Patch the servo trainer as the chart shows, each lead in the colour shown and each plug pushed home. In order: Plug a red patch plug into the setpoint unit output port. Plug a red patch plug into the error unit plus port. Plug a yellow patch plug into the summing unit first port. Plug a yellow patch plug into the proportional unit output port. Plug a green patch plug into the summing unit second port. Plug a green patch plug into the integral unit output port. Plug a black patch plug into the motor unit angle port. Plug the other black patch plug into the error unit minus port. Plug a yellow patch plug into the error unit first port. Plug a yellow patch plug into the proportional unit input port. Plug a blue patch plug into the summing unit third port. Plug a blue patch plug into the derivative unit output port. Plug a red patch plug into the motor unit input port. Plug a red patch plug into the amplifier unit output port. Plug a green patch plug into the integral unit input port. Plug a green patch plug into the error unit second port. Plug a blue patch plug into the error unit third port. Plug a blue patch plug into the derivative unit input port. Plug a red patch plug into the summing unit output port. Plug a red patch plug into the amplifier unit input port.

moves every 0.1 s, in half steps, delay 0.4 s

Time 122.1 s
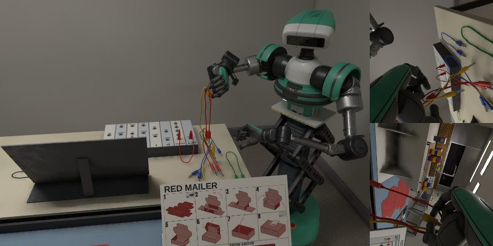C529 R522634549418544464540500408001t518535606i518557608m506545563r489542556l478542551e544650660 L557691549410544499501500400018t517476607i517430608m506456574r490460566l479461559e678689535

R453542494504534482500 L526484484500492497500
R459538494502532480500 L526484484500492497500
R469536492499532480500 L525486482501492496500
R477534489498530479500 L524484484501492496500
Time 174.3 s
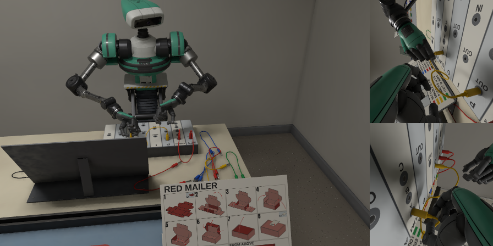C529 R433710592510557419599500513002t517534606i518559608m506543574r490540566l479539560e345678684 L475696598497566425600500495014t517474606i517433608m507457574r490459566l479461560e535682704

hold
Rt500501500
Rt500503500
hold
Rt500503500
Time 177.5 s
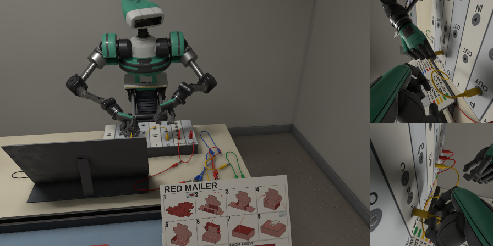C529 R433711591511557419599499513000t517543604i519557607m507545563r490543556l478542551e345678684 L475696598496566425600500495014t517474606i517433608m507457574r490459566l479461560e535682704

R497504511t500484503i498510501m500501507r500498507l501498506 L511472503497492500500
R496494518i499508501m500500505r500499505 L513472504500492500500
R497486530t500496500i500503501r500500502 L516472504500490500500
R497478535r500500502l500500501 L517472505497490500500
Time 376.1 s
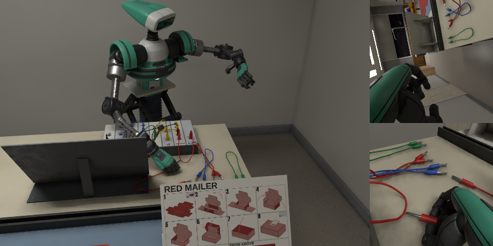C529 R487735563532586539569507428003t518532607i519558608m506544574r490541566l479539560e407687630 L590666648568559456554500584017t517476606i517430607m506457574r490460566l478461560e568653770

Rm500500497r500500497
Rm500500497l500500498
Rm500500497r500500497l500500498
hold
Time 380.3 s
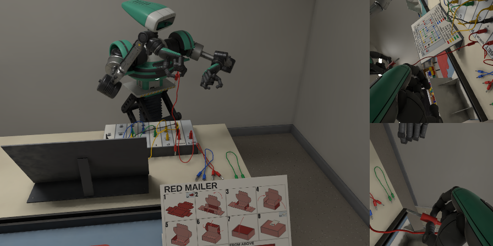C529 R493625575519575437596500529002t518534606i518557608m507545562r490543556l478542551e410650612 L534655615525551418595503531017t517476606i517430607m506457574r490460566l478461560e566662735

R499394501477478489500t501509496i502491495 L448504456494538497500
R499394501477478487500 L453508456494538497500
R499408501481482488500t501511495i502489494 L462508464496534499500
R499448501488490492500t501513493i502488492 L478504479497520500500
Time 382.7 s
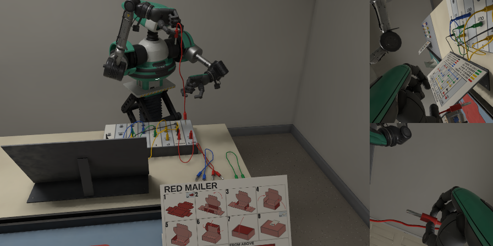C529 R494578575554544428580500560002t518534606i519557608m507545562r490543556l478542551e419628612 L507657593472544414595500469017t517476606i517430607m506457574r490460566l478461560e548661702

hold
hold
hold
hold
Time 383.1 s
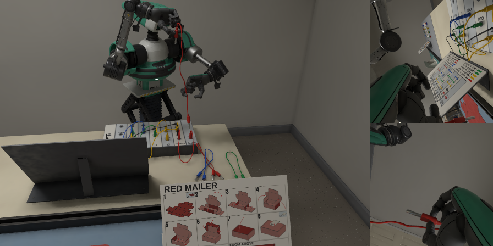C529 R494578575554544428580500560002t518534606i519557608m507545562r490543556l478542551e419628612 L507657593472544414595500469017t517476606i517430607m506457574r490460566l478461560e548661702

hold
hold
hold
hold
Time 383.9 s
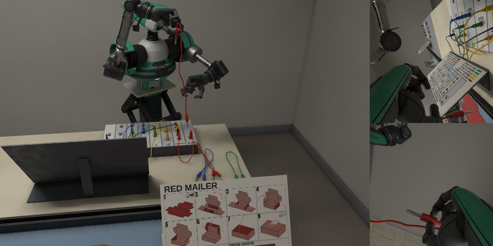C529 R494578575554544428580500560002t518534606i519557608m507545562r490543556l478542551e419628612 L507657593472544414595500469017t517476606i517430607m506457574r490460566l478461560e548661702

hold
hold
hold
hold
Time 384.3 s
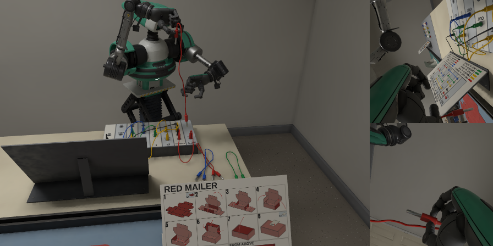C529 R494578575554544428580500560002t518534606i519557608m507545562r490543556l478542551e419628612 L507657593472544414595500469017t517476606i517430607m506457574r490460566l478461560e548661702

hold
hold
hold
hold
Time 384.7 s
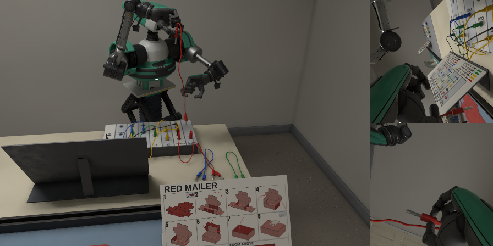C529 R494578575554544428580500560002t518534606i519557608m507545562r490543556l478542551e419628612 L507657593472544414595500469017t517476606i517430607m506457574r490460566l478461560e548661702

hold
hold
hold
hold
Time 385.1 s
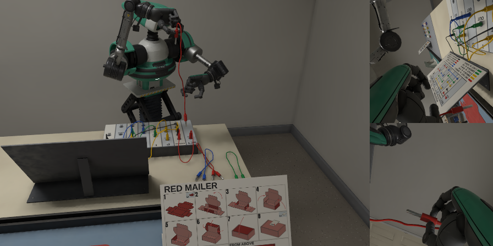C529 R494578575554544428580500560002t518534606i519557608m507545562r490543556l478542551e419628612 L507657593472544414595500469017t517476606i517430607m506457574r490460566l478461560e548661702

hold
hold
hold
hold
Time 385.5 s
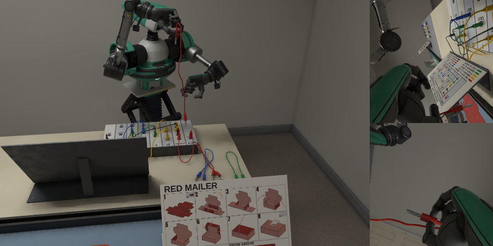C529 R494578575554544428580500560002t518534606i519557608m507545562r490543556l478542551e419628612 L507657593472544414595500469017t517476606i517430607m506457574r490460566l478461560e548661702

hold
hold
hold
hold
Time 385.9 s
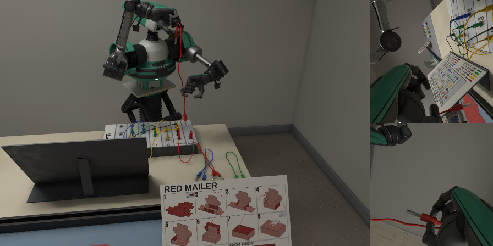C529 R494578575554544428580500560002t518534606i519557608m507545562r490543556l478542551e419628612 L507657593472544414595500469017t517476606i517430607m506457574r490460566l478461560e548661702

hold
hold
hold
hold
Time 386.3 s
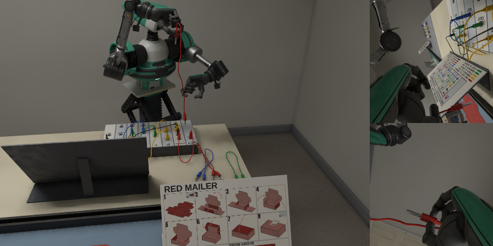C529 R494578575554544428580500560002t518534606i519557608m507545562r490543556l478542551e419628612 L507657593472544414595500469017t517476606i517430607m506457574r490460566l478461560e548661702

hold
hold
hold
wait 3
L497500494500492500500t499503500i499497500
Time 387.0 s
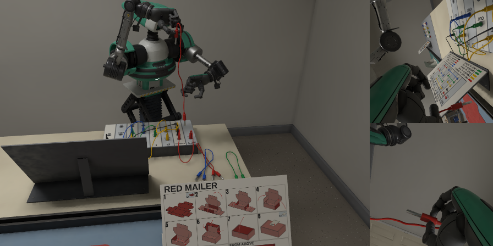C529 R494578575554544428580500560002t518534606i519557608m507545562r490543556l478542551e419628612 L507657593472544414595500469017t517476606i517430607m506457574r490460566l478461560e548661702

L493500487500484497500t499507500i499494500
L487500479500476497500
L485500472497470497500
L484502471497468497500
L484500471497468497500
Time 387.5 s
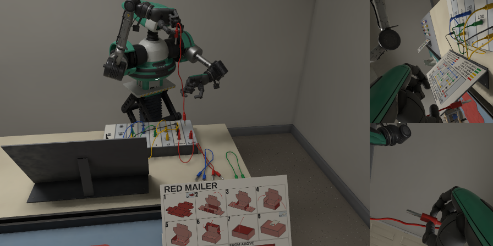C529 R494578575554544428580500560002t518534606i519557608m507545562r490543556l478542551e419628612 L507657592476544413596500473020t517477606i517428608m506457574r490460566l478461560e548661702

L482500469497466497500
L482500469497466497500
L484502468498466496500
L485500469498468496500
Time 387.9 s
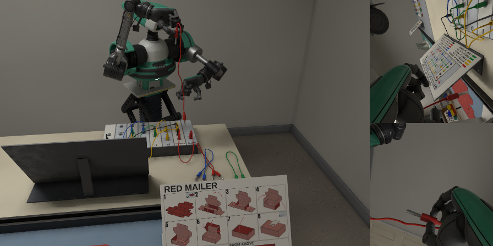C529 R494578575554544428580500560002t518534606i519557608m507545562r490543556l478542551e419628612 L504658586498543410600497497027t516482606i516424608m506457574r490460566l478461560e548661702

L487500476497474497500
L491500483497480497500e488492486
L494498492
hold
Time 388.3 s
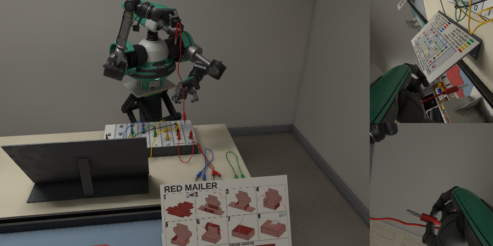C529 R494578575554544428580500560002t518534606i519557608m507545562r490543556l478542551e419628612 L502658579519542411598495518027t516482606i516424608m506457574r490460566l478461560e547659700

hold
L500500500
hold
Lt500498500i500503500
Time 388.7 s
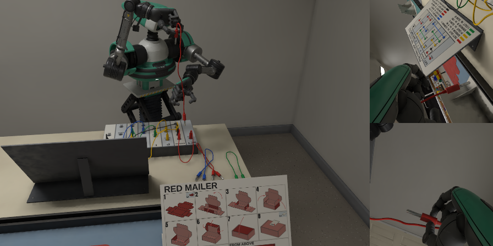C529 R494578575554544428580500560002t518534606i519557608m507545562r490543556l478542551e419628612 L501658576529541414595494529027t516482606i516424608m506457574r490460566l478461560e544657696

L498508496i500502500l500500499
L500516492501498501500t500492499i501507498m500500498r500500498l501499498
L498526484503498500500t500498500i500501500m500500501r500500501l501500500
L498534482503500500500t501495499i501506498m500500499r500500499l500500499
L497538480503500500500t501502500i500499501m500500501r500500501l500500501
L497536480503500500500t500499500i500502500
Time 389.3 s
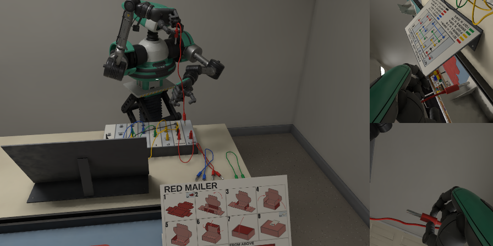C529 R494578575554544428580500560002t518534606i519557608m507545562r490543556l478542551e419628612 L501659576529541414595494529024t516481606i516426607m506457574r490460566l478461560e544657696

L497530483503500500500t500502501i500497502
L500522489i500498501
L500510494
hold
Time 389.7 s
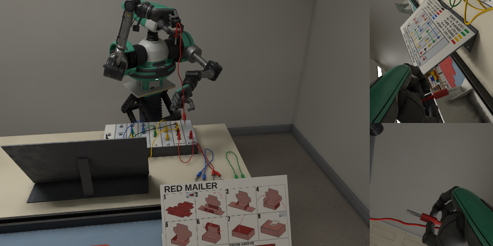C529 R494578575554544428580500560002t518534606i519557608m507545562r490543556l478542551e419628612 L500667572530543415595493530019t517477606i517430607m506457574r490460565l479461559e541658694

hold
L503496500t500497500i500503500
Rt499506497 L506494500t500495500i500505500
Ri501493496 L506494500i500505500
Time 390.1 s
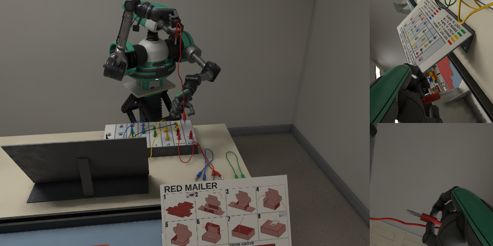C529 R494578575554544428580500560002t518534606i519557608m507545562r490543556l478542551e419628612 L500670569530544415595493530021t517478606i517428608m506457574r490460566l479461560e538659693

Rt500505498 L503494500i500505500
Ri501494497 Li501505500
L499498501t501498500i501505500
Lt501497500i501505500
Lt500496500i500505500
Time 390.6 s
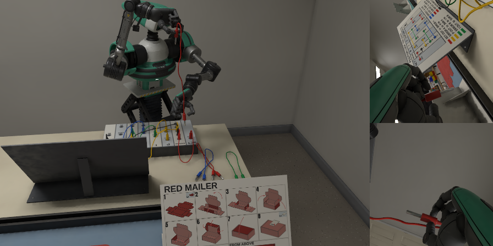C529 R494578575554544428580500560002t517534606i519557608m507545562r490543556l478542551e419628612 L501670569530544415595493530015t517474607i517432608m506457574r490460566l479461560e538659693

Lt500496500i500505500
Lt500497500i501505500
Rt500505498 Lt500497500i501505500
Li500503500
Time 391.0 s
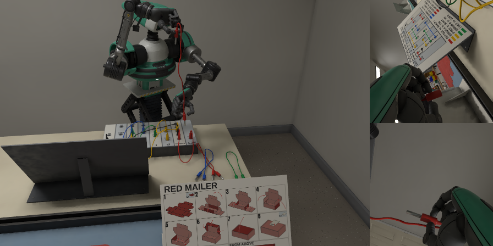C529 R494578575554544428580500560002t517534607i518557608m507545562r490543556l478542551e419628612 L501669569530544415595493530009t518471607i518438608m506457574r490460566l479461560e539659693

Lt500497497i500504497m500500499r500500499l500500499
R501502501 Lt501492495i501508494m500500497r500500497l500500497
R510516507500498500500 Lt502489493i503511492l501500497
R520536514 L503500503m500500497r500500497
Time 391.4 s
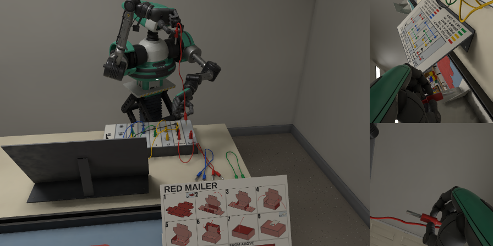C529 R494578575554544428580500560002t517534607i518557608m507545562r490543556l478542551e419628612 L501669569530544415595493530003t517468607i519443609m506457574r490460566l479461560e539659693

R533560520500498500500e490548496 L515500514t501488494i501513492m500500497r500500497l501499498
R542578526500496500500 L529502527500498500500m500500497l501500498
R543588527 L549502544501496501500i499506498m500500497r500500497l500500498
R540592524501496499500 L564506558501496501500t501493497m500500497l500500498
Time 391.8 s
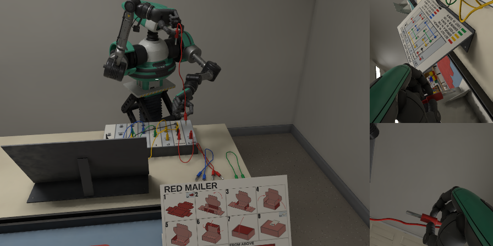C529 R495579575554544428580500561002t517534607i518557608m507545562r490543556l478542551e419629612 L501669569530544415595493530002t518467607i520443609m506457572r490460563l479461557e539659693

R536592523 L571502564499496501500t500499503i500499503m500500507r500500506l500501505
R527578518501496501500 L561502555499496501500t500497502
R513542510 L533500529
Rt501505497 Lt500498499i500502499m500499501
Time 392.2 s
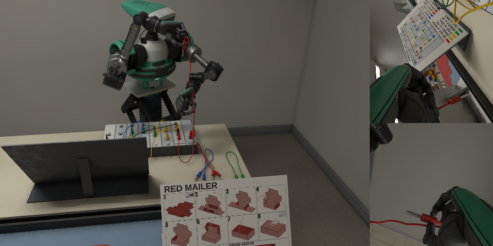C529 R502595580556544429579500562002t517534607i518557608m507545562r490543556l478542551e417641611 L507670575531544416595493531000t518461604i520450605m506457568r490460560l479460555e544660698

Lt500498498i500503498m500500497r500500498l500499498
Rt501505498 Li500504498r500500497l500500497
Lt501493496i501508495m500500497r500500497
Lt502489494i503511493m500500497r500500497l501500497
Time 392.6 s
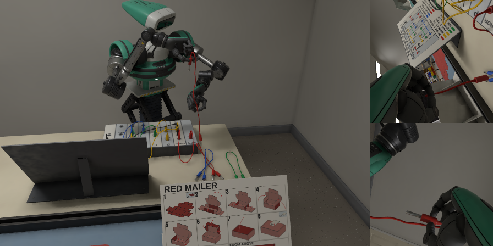C529 R509610584557544431577500564002t517534607i518557608m507545562r490543556l478542551e415652612 L519671586533544416594494533000t517460607i520448608m506457574r490460566l479461560e553663709

Lt502488493m500500497r500500497
Li500510493m500500497r500500497l501499498
Lm500500497r500500497l500499498
Lm500500497l500499498
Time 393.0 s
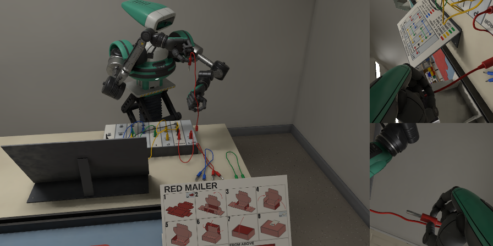C529 R508610584557544431577500564002t517534607i518557608m507545562r490543556l478542551e415652612 L518671585533544416594494533000t517460606i521450608m507457571r490460563l479461557e553663709

Lt503489494i502509494m500500497r500499497l500499498
Lt502494497i501504497m500500497l500499498
Lt501499499i500500499m500500497r500499497l500499498
Li500499499m500499500r499498500l500499500
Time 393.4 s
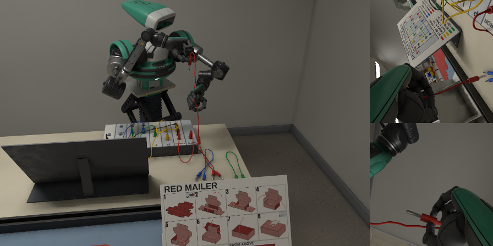C529 R508610584557544431577500564002t517533607i518557608m507545562r490543556l478542551e415652612 L518670585533544416594494533000t516460606i520450607m507456567r490460560l479460554e553663709

Lt501499499m500499502r499499501l500500501
Lt501499499m500500503r500500503l500501502
Lm500500503l501501502
Lr500500502
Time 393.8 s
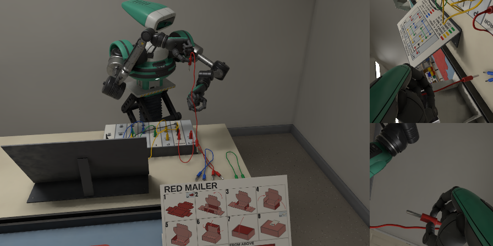C529 R508610584557544431577500564002t517533607i518557608m507545562r490543556l478542551e415652612 L518670585533544416594494533000t516460606i520450607m507456563r490459557l478459552e553663709

Lm500500502
Ll500500501
hold
hold
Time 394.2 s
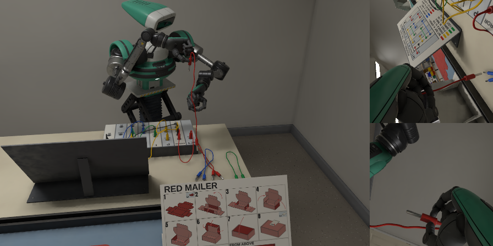C529 R508610584557544431577500564002t517533607i518557608m507545562r490543556l478542551e415652612 L518670585533544416594494533000t517460606i519448607m507456566r490459559l478460553e553663709

hold
hold
Li501502499
hold
